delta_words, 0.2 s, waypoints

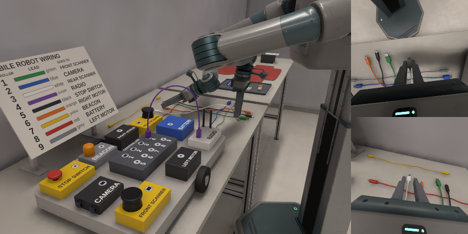R -50 489 1330, -81 51 29, 34 0 94, 28. L 277 481 1182, -5 100 2, -42 0 -91, 16. Base. Camera 542, 0 39 92, 100 0 0

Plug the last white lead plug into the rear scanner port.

R right 7 down 4 near 2 tipaway 2 tipleft 6 L left 2 up 3 away 1 tipaway 2 tipleft 5 close 16 B500500500
